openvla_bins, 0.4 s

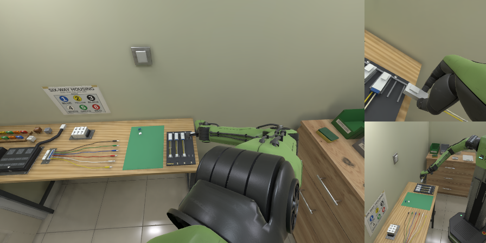R 88 68 900, -2 54 84, 1 -84 54, 5, tips 16 33 124, 16 62 125, 7 45 63, -10 43 56. Head -55 48. Camera 1578, 0 -67 -74

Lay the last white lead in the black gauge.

127 127 131 127 161 173 0 128 128 128 128 128 128 128 128 128 128 128 128 128 128
